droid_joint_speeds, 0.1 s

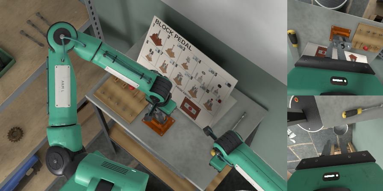R joints 122 41 -110 127 -69 77 -11, 426 -145 203, -1 1 -100, 100 0 -1, 29. L joints -55 142 55 125 107 -66 -103, 454 159 149, 0 -1 -100, -3 100 -1, 16. Torso joints 605. Base. Camera -24 -319 1857, 26 31 -91, 65 -75 -7

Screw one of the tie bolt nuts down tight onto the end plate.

[0.00, 0.00, 0.00, 0.00, 0.00, 0.00, 0.00, 0.74, 0.17, 0.09, -0.20, 0.01, 0.08, 0.18, 1.84, 0.85, 0.001, 0.000, 0.000, 0.00]
